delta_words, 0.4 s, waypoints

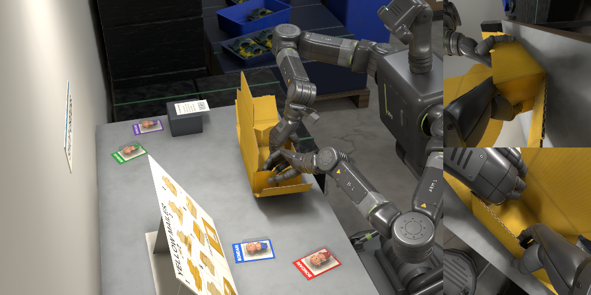R 167 1065 1438, 28 96 9, -90 29 -33, 20, tips 15 30 123, 21 63 124, 4 66 124, -12 63 122, -28 65 109. L 97 1037 1294, -81 58 -10, 13 1 -99, 0, tips 15 -43 123, 20 -55 125, 4 -56 124, -12 -55 122, -27 -53 109. Base. Camera 1085, -3 58 82, 100 5 0

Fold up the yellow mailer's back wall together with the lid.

R right 5 up 42 away 4 tipnear 2 tipleft 7 open 15t501490501i500512502m500509502r500511500l500511500 L left 5 down 6 near 3 tipnear 1 tipleft 4t502485493i500510496m500504499r500503499l500500500 B500500500
